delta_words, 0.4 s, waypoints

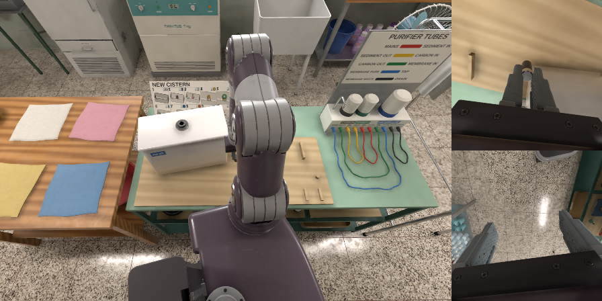R 418 548 -280, 0 100 0, -24 0 97, 94. L 44 775 428, 1 100 0, -99 1 -12, 17. Base. Head 76 60. Camera 999, 0 86 50, 100 0 0

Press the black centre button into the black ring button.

R right 0 tipaway 0 L left 110 up 118 away 31 tipaway 0 close 16 B500500500
